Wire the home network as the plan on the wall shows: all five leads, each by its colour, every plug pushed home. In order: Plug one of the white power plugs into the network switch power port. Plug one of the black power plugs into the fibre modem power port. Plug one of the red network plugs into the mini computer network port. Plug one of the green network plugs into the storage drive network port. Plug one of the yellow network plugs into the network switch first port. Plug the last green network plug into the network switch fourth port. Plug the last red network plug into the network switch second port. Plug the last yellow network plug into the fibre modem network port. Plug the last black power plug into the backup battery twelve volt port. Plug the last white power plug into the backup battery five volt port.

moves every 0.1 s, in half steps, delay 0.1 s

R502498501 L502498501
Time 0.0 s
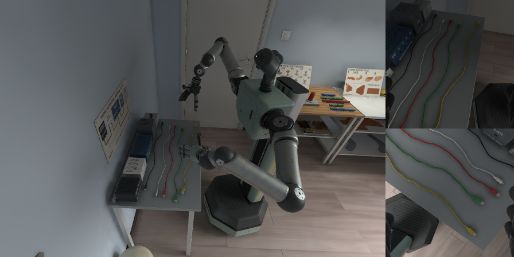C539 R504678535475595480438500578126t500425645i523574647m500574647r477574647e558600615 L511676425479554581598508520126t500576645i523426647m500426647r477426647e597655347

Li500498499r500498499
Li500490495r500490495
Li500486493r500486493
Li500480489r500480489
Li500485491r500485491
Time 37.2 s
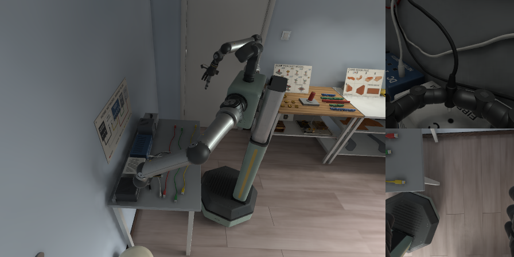C539 R537678617468595499499500600126t500425645i523574647m500574647r477574647e629600647 L447745438500569572496572431004t500512628i523422645m500491630r477422645e515650393

hold
hold
L495500502
L490504502
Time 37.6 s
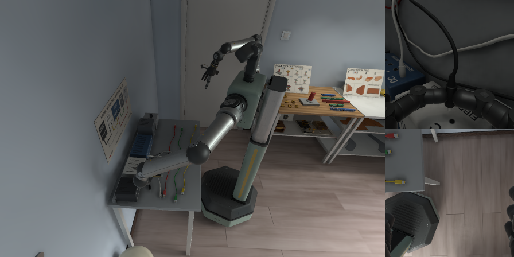C539 R537678617468595499499500600126t500425645i523574647m500574647r477574647e629600647 L447745438500569572496572431004t500512628i523422645m500491630r477422645e515650393

L487504503
L487504503
L487502503
L487500500
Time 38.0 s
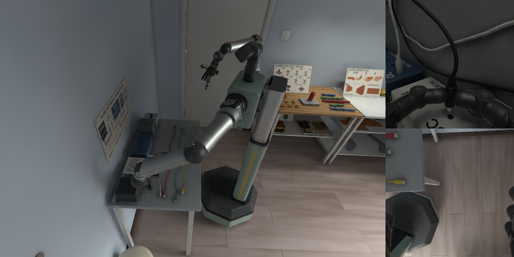C539 R537678617468595499499500600126t500425645i523574647m500574647r477574647e629600647 L443746439500570572496572431004t500512628i523422645m500491630r477422645e512651395

L487498503
L489498503
L492496503e492496507
L495498502
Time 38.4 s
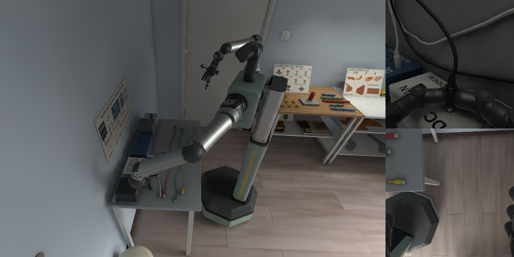C539 R538678617468595499499500600126t500425645i523574647m500574647r477574647e629600647 L441746439499570572497572430004t500512628i523422645m500491630r477422645e509652397

hold
hold
L492498503
L487498503
hold
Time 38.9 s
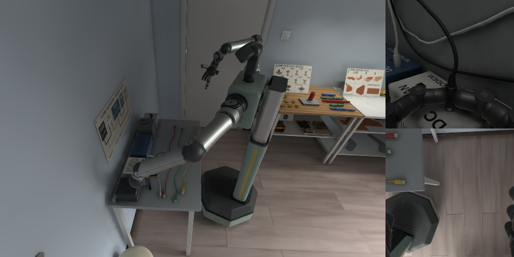C539 R538678617468595499499500600126t500425645i523574647m500574647r477574647e629600647 L441746439499570572497572430004t500512628i523422645m500491630r477422645e509652397

hold
hold
L486498502
L480498503
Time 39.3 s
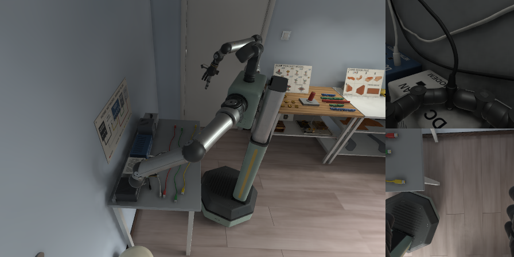C539 R538678617468595499499500600126t500425645i523574647m500574647r477574647e629600647 L440746439498570571497571430004t500512628i523422645m500491630r477422645e509652397

L478498504
L476498503
L471500503
L475500505503504499500
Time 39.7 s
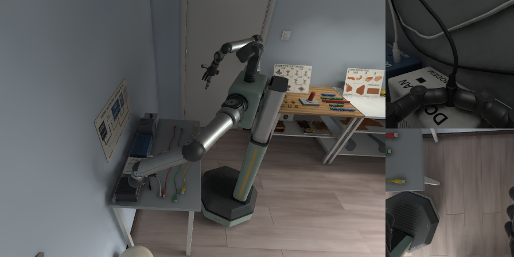C539 R538678617468595499499500600126t500425645i523574647m500574647r477574647e629600647 L439746438498571571498571429004t500512628i523422645m500491630r477422645e508652398

hold
hold
hold
L483500502
L490500502t500485489m500524481
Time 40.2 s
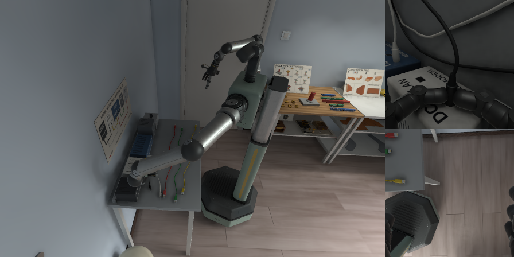C539 R538678617468595499499500600126t500425645i523574647m500574647r477574647e629600647 L439746438498571570498570429004t500512628i523422645m500491630r477422645e507652399

L495498502t500495497m500510495
L497498501t500501500m500501500
L499500502m500499500
hold
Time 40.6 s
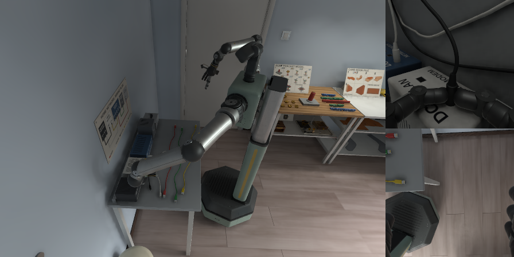C539 R538678617468595499499500600126t500425645i523574647m500574647r477574647e629600647 L439746438498571571497571429005t500514629i523422645m500491631r477422645e508652398

L501500503t500501500m500499500
L504500502t500503500m500498500
L519496498500500500500t500507500i500492496m500492500r500492496
L537486494498498499500t500510500i500486492m500491499r500484491
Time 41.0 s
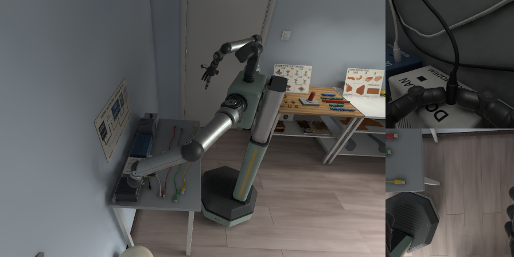C539 R537678617468595499499500600126t500425645i523574647m500574647r477574647e629600647 L439746438498571571497571429010t500516628i523422645m500488631r477422645e508652398

L548466489499502502500t500507500i500486492r500483490
L551448493499508506500t500502500i500487491m500497500r500485490
L551448524497516510500t500499500i500488491r500490492
L550460560499520511500t500499500m500499500r500494495
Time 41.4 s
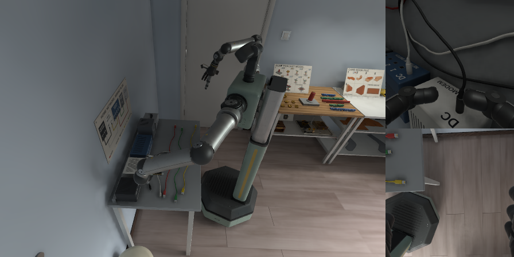C539 R538678617468595499499500600126t500425645i523574647m500574647r477574647e629600647 L449738437498572570493569428024t500523628i523405635m500481630r477403634e518648391

L548470581498522513500t500503501m500496500r500496497
L548476586497524514500t500507501i500498498m500492500
L547478583499524515500t500510501m500490500
L548478581499524515500t500512503i500499499m500489503
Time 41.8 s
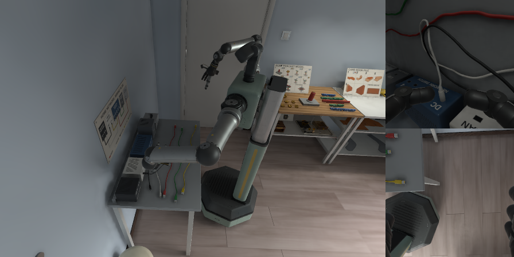C539 R537678617468595499499500600126t500425645i523574647m500574647r477574647e629600647 L458732455502573568474566430033t500526629i523399630m500475631r477398629e524645388

L543480574498520513500t500513508m500488508r500499499
L536484566499516511500t500509507
L532486557501514507500
L526488545500510504500
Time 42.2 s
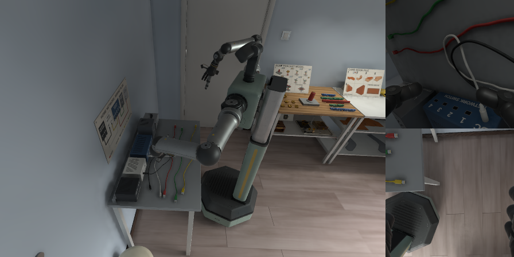C539 R538678617468595499499500600126t500425645i523574647m500574647r477574647e629600647 L466729471505574567459562434059t500538636i523397629m500462638r477398630e525645387

L518492527500506504500
hold
hold
hold
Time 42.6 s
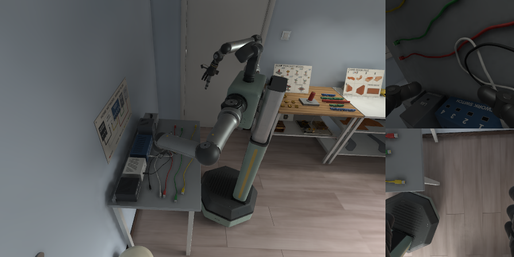C539 R538678617468595499499500600126t500425645i523574647m500574647r477574647e629600647 L469727476506575566455561435060t500540638i523397629m500462638r477398630e524645388

hold
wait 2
L503500499
hold
hold
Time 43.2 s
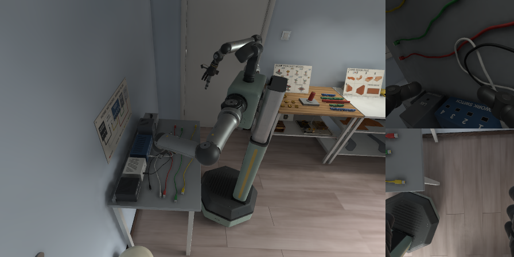C539 R537678617468595499499500600126t500425645i523574647m500574647r477574647e629600647 L469728476506574566455562435060t500539637i523397629m500462638r477398630e524645388

hold
Lt500502501m500499501
Lt500511507m500490506
Lt500524510m500478509
Lt500529507m500470506
Lt500524502m500476502
hold
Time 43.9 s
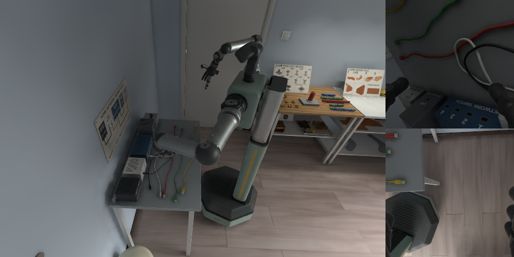C539 R537678617468595499499500600126t500425645i523574647m500574647r477574647e629600647 L469728476506574566455562435103t500560646i523397629m500440647r477398630e524645388

Lt500508499
Lm500499500
hold
L503498508500502500500t500492500m500504500r500499499
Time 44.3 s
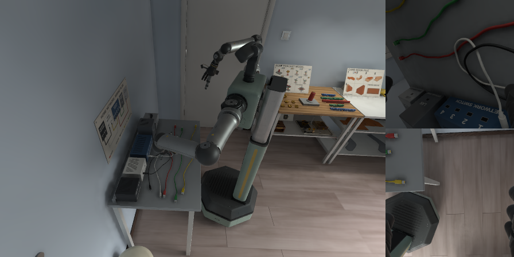C539 R537678617468595499499500600126t500425645i523574647m500574647r477574647e629600647 L469728476506574566455562435126t500575645i523397629m500426647r477398630e524645388

L504500518499504502500t500488500m500507500
L504500531499508506500m500510500
L506502541500512509500t500491499m500510500
L507502551500516509500t500493500m500510500
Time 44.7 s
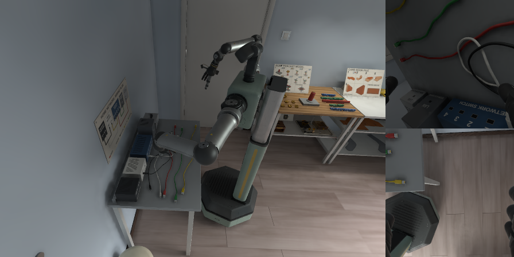C539 R537678617468595499499500600126t500425645i523574647m500574647r477574647e629600647 L469728479507575566452560436114t500565646i523397629m500434647r477399631e522645389

L508502558499518511500t500493500m500510500
L509502561498520513500t500494500m500511500
L509502561499522515500t500494500m500511500e458502530
L509502561499522515500t500494500m500511500
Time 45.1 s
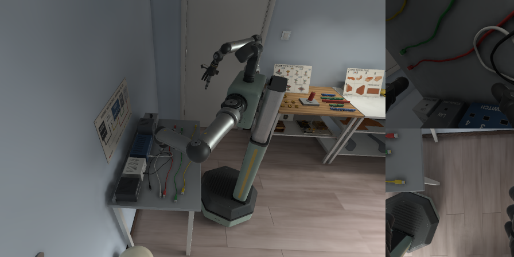C539 R537678617468595499499500600126t500425645i523574647m500574647r477574647e629600647 L470729491510576564440556443093t500557646i523397629m500446647r477399631e513647394

L508502558499522515500t500493499m500511500
L510504555498520513500t500492499m500512500
L508502554498520513500t500492500m500512500
L508502554499522515500t500491500m500512500
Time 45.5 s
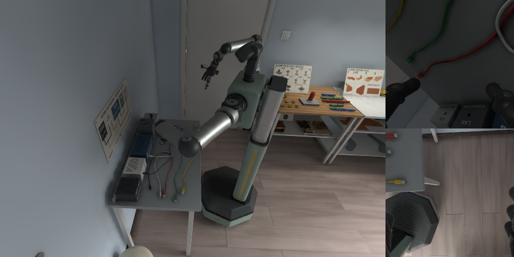C539 R537678617468595499499500600126t500425645i523574647m500574647r477574647e629600647 L471730504512578561425548453073t500550645i523397629m500460647r477399631e504648401

L507500553499522515500t500491500m500511500
L507500553500520513500t500491500m500512500
L507502551500520513500t500491500m500506500
L507502551499522515500t500490500m500505500e460496551
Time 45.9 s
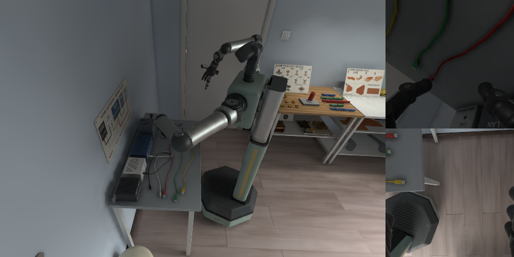C539 R538678617468595499499500600126t500425645i523574647m500574647r477574647e629600647 L472731516513580558415539466050t500541645i523397629m500474647r477399631e496650410

L507502551497522514500t500489500
L507502551498520513500t500488500
L509502552500520513500t500496499m500507498
L509502552499522515500t500486495i500504504m500523490r500501500
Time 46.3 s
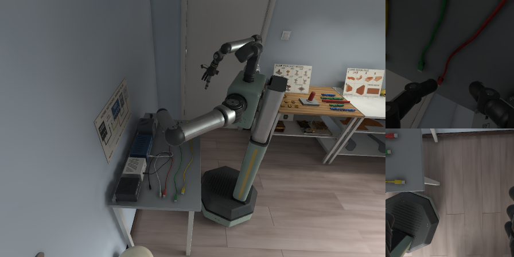C539 R538678618468595499499500600126t500425645i523574647m500574647r477574647e629600647 L473732527514583554407529480034t500530645i523397629m500478647r477399631e488649420

L507502553499522515500t500497500i500499500m500499500r500498498
L507502556500522513500t500497500i500500499m500498501
L508502554498520513500t500501502m500488505r500497498
L509502556497520514500i500498498r500496496
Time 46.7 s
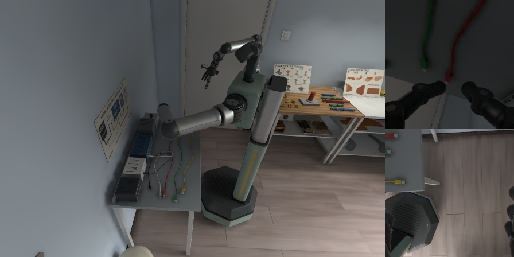C539 R538678618468595499499500600126t500425645i523574647m500574647r477574647e629600647 L474732539514585551402519495020t500523644i523398630m500485645r477401632e482650432

L509502556499522515500r500497497
L508502558500520513500m500498500r500498498
L509504561500520513500e485492573
L509510556498520513500
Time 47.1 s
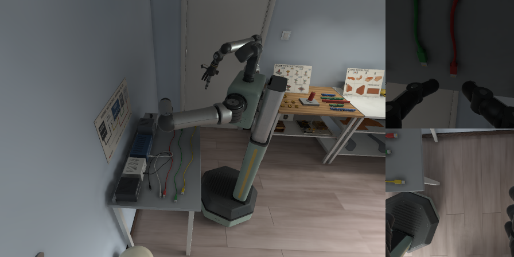C539 R538678618468595499499500600126t500425645i523574647m500574647r477574647e629600647 L475733552513587548401509511026t500523645i523399631m500480647r477398629e477649446

L508516549499518511500
L508524538500514509500
L506530523501510507500
L503532508500508504500
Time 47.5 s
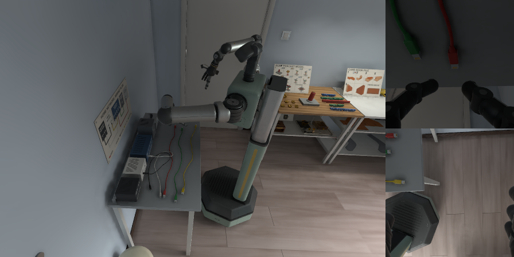C539 R538678618468595499499500600126t500425645i523574647m500574647r477574647e629600647 L476737563512589545403501524026t500523645i523399631m500479647r477397629e475649459

L502530501501504503500
L500524500
L501518498
L502510496
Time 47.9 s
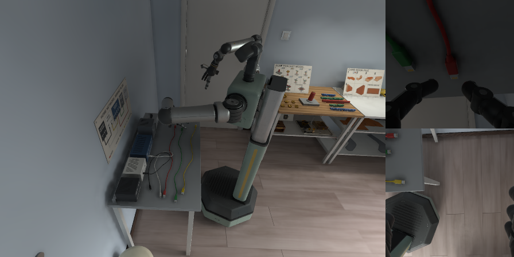C539 R538678618468595499499500600126t500425645i523574647m500574647r477574647e629600647 L476744564512589544404499527026t500523645i523399631m500479647r477397629e475653462

L502504496
L501500498
hold
hold
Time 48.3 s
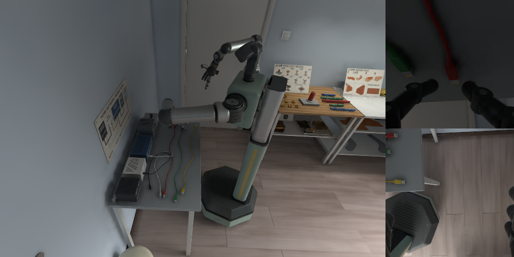C539 R538678618468595499499500600126t500425645i523574647m500574647r477574647e629600647 L476746564511589544404499527026t500523645i523399631m500479647r477397629e475654462

hold
hold
L500498496
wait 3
L501506498t500499500i500499499m500501500
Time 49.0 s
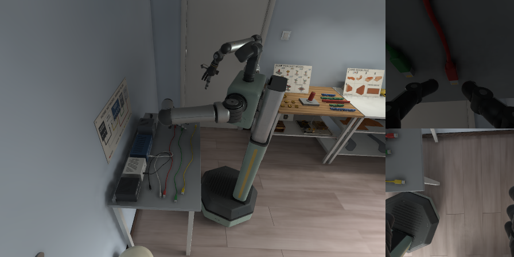C539 R538678618468595499499500600126t500425645i523574647m500574647r477574647e629600647 L476746564511589544404499527026t500523645i523399631m500479647r477397629e475654462

L501514498499498502500t500493498m500511497r500502502
L501518498t500498500m500501500r500499500
L501516498500498500500t500495499m500507498r500501501
L501516498t500501500i500497497m500496501r500500499
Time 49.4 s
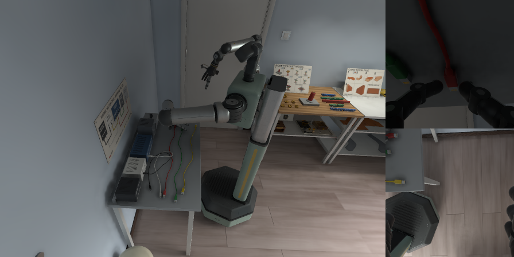C539 R538678618468595499499500600126t500425645i523574647m500574647r477574647e629600647 L476749564510589544404498526018t500520644i523400631m500484646r477397629e475655463

L501512498t500501501m500497501
L501506498r500497497
hold
Lr500496496
Lr500496496
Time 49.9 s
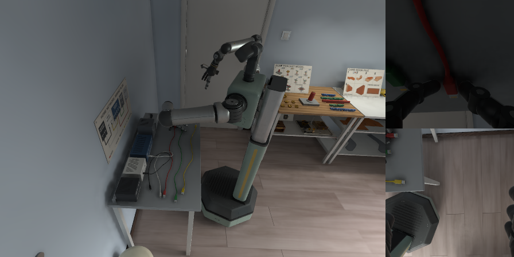C539 R538678618468595499499500600126t500425645i523574647m500574647r477574647e629600647 L476751564510589544403498526020t500520645i523400631m500482646r477400632e475657463

Lt500499500i500498498m500501500r500497497
Lt500495500m500505500r500497497
hold
Li500497497m500505500
Lt500495500m500505500
Lt500494498i500497497m500509497
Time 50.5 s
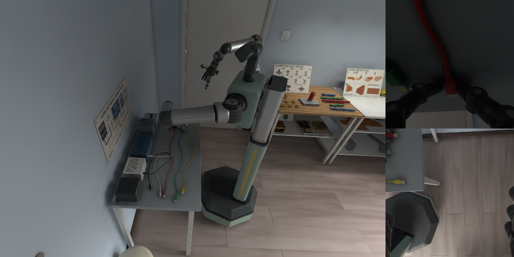C539 R538678618468595499499500600126t500425645i523574647m500574647r477574647e629600647 L476751564510589544403498526014t500517645i523401632m500485647r477401632e475657463

Lt500481491i500499499m500528485r500499499
Lt500470482i500502502m500543469r500502502
L503498499t500466478i500505504m500545463r500505504
L501484498500494500500i500506504m500546464r500506504
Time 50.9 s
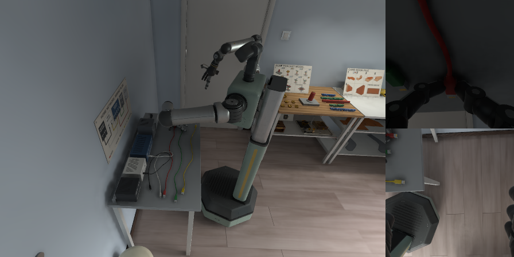C539 R538678618468595499499500600126t500425645i523574647m500574647r477574647e629600647 L476751564510589544403498526008t500514644i523403634m500488646r477403634e475657463

L501468498500488500500t500472484i500507505m500541471r500506504
L502466496499478502500t500478489i500507504m500534479r500507504
L501472498499468502500t500483493i500507504m500527486r500507504
L498478499500462500500t500485494i500507504m500524488r500507504
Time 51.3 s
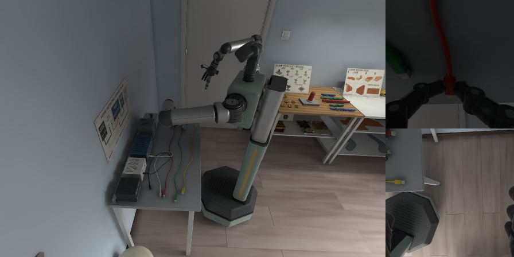C539 R538678618468595499499500600126t500425645i523574647m500574647r477574647e629600647 L476746564506589545401498517008t500513644i523410639m500488646r477410639e475655461

L494482499500462500500i500507504r500507504e499492502
L491486500500462500500t500482492i500506503m500526486r500506503
L490488502500462500500t500479489m500531482
L490492502500462500500t500484493i500503501m500524488r500504502
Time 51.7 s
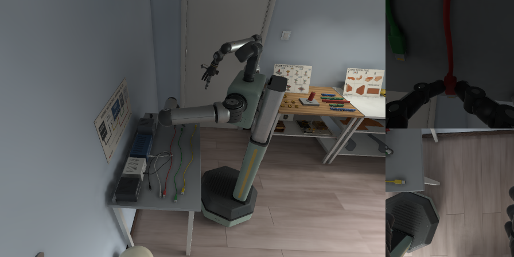C539 R538678618468595499499500600126t500425645i523574647m500574647r477574647e629600647 L475742564493589545401498488008t500514644i523419644m500488646r477418644e475654461

L489492503501462503500i500502501r500503501
L489494503499464502500i500502501
L487496503500464500500
L487496503500462500500
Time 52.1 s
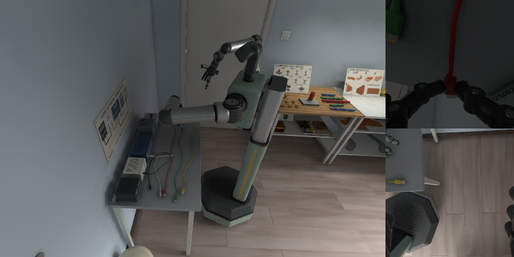C539 R538678618468595499499500600126t500425645i523574647m500574647r477574647e629600647 L472741565481589541408498461008t500514644i523422645m500488646r477423645e475655464

L488496501499462502500
L487496503499462502500
L486498502500462500500
L487498503500462500500
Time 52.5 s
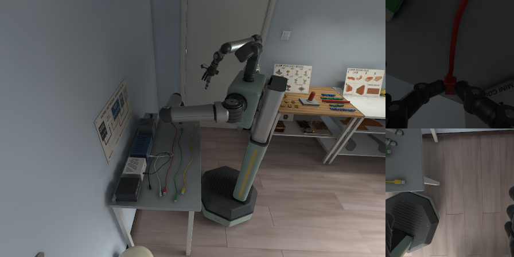C539 R538678618468595499499500600126t500425645i523574647m500574647r477574647e629600647 L469741565470589534423498437008t500514644i523423646m500488646r477423645e475656471

L487498503500462500500
L487498503499462502500
L486500502499462502500e508496549
L487500503500462500500t500482492m500526486e510480555
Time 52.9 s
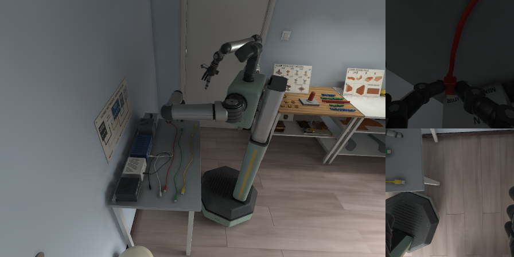C539 R538678618468595499499500600126t500425645i523574647m500574647r477574647e629600647 L465741566462589524443498418008t500514644i523423646m500488646r477423645e476657479

L486500502500462500500t500483492e511466557
L483498502500462500500t500484493m500524488e515464559
L483500502500464500500e515462555
L477504502500472500500e515466546
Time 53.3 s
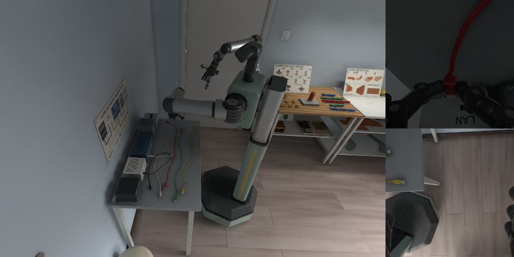C539 R538678618468595499499500600126t500425645i523574647m500574647r477574647e629600647 L461741567456589513469498405008t500514644i523423646m500488646r477423645e478651491

L468506501500482500500e511478531
L469506500500490500500
L475502501
L485502499
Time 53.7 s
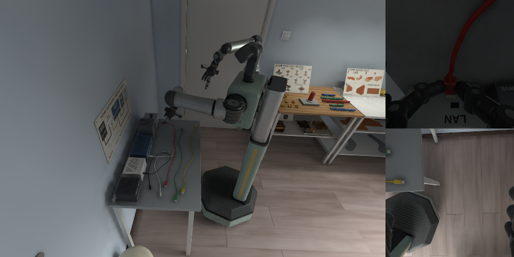C539 R538678618468595499499500600126t500425645i523574647m500574647r477574647e629601646 L455742567455589506484498401008t500514644i523423646m500488646r477423645e480646497

hold
hold
hold
hold
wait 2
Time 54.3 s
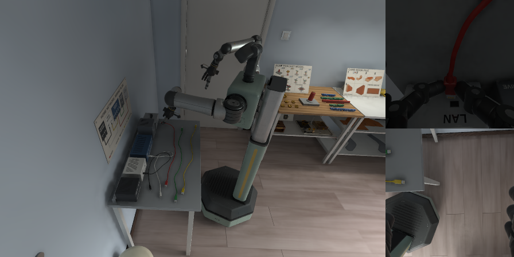C539 R538678618468595499499500600126t500425645i523574647m500574647r477574647e629601646 L453743567455589506484498401008t500514644i523423646m500488646r477423645e480646497

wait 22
L495496497503498499500
L488496496
L485496494504498497500
L484496496504498497500
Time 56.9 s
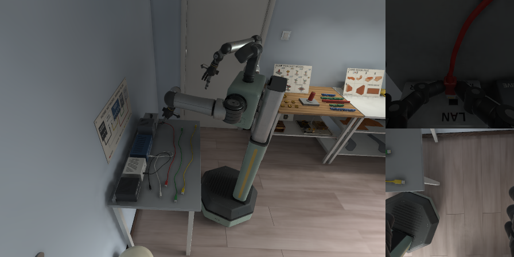C539 R538678618468595499499500600126t500425645i523574647m500574647r477574647e629601646 L451742567455589506485499401008t500514644i523423646m500488646r477423645e480646496

L482496495504498497500
L484496496503498499500
L486498497
L487498500
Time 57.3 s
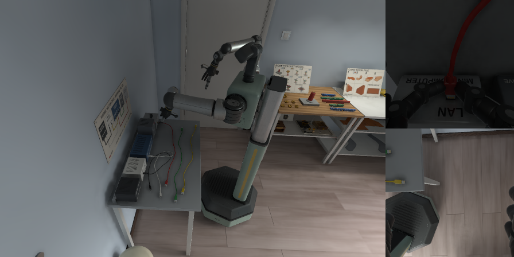C539 R538678618468595499499500600126t500425645i523574647m500574647r477574647e629601646 L447742567456590508486502401008t500514644i523423646m500488646r477423645e479646494

hold
L496498498
Lt500480491m500529484
Lt500482492m500526486
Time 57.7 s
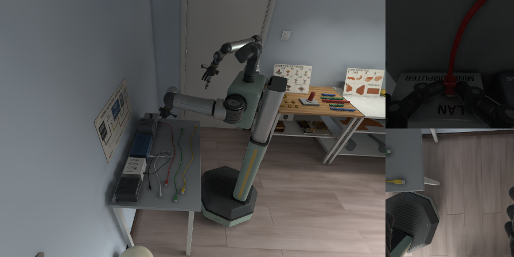C539 R538678618468595499499500600126t500425645i523574647m500574647r477574647e629601646 L446742567456590508486502401008t500514644i523423646m500488646r477423645e479646494

Lt500477488m500533480
L492500498t500474486m500537476
L483500498t500471483m500541471
L479498498t500469481m500545466
L476498499502502501500t500468480m500546464
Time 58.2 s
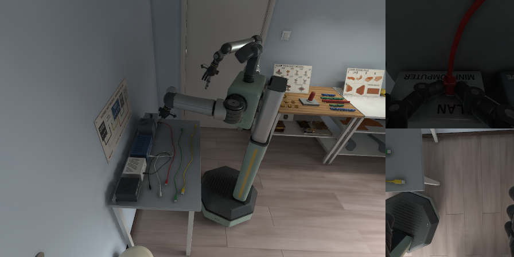C539 R538678618468595499499500600126t500425645i523574647m500574647r477574647e629601646 L445742567457590508486502401007t500513644i523423646m500488646r477423645e479647494

L471498499
L467500499t500468480
L469500500501500503500
L476498499
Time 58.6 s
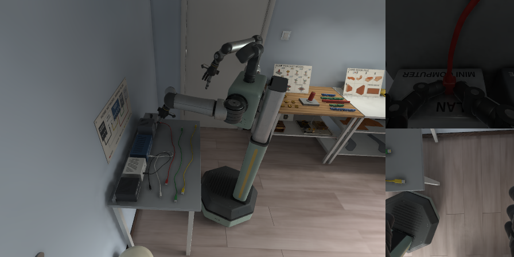C539 R538678618468595499499500600126t500425645i523574647m500574647r477574647e629600646 L443742567457590509484502401007t500513643i523423646m500488646r477422645e479647494

hold
hold
L483498498
L490498497t500475486m500538475
L495498497t500491496m500515494
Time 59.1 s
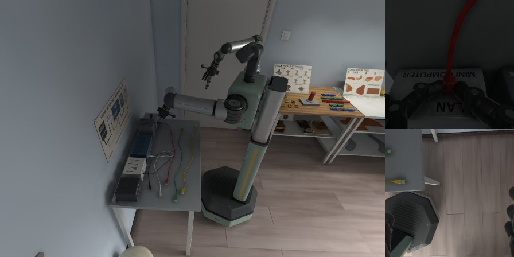C539 R538678618468595499499500600126t500425645i523574647m500574647r477574647e629600646 L443742567457590509483502401007t500513643i523423646m500488646r477422645e479647493

L499498497t500501500m500501500
L499498497m500499500
L499496497
L511484497500500500500t500500499
